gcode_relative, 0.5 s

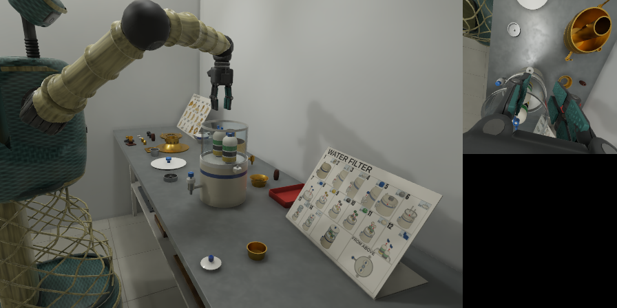R 692 -306 366, 0 -1 -100, 100 -9 0, 44. Base. Camera 84 -1402 557, 50 81 -31, 86 -51 4

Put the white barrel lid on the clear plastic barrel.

G91 G1 X-31.4 Y101.7 Z-50.7
